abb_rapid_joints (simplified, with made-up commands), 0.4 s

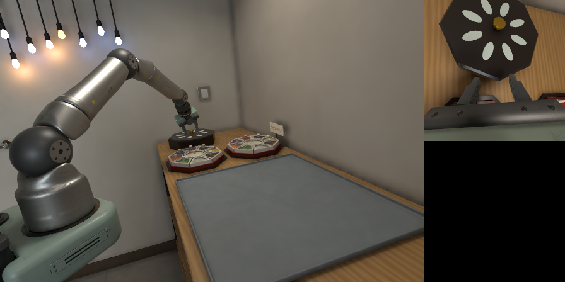R joints -14 55 -5 65 21 29 120, 800 184 937, 50 22 -84, 76 -58 30, 54. Torso joints 537. Camera -183 -610 1208, 80 54 -26, 53 -84 -12
MoveAbsJ [-14.2,55.2,-4.7,65.3,21.2,28.7,119.6], v10, fine, tool0;
g_MoveTo 54.3;
Set_torso [537.5];

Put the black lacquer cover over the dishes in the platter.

MoveAbsJ [-14.8,65.4,-0.1,52.1,33.4,12.7,130.6], v300, fine, tool0;
